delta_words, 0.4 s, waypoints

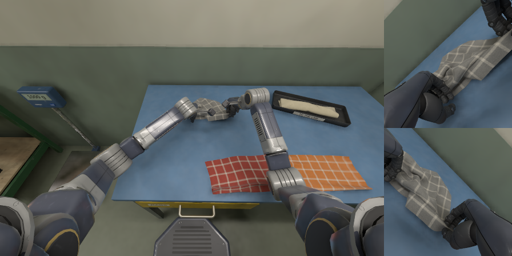R 198 557 519, 0 100 0, -19 0 98, 0, tips 16 43 122, 21 57 125, 4 55 125, -13 51 122, -27 54 109. L 5 583 513, 0 100 7, -13 7 -99, 7, tips 15 -36 124, 21 -57 125, 4 -58 125, -13 -58 122, -28 -60 109. Base. Head 0 52. Camera 1463, 0 79 61, 100 0 0

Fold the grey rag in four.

R right 0t501509496i500492497m500498499r500500500l500500500 L right 2 down 3 away 7 tipaway 0 close 7t500496500i500501500m500500500r500503500l500503500 B500500500
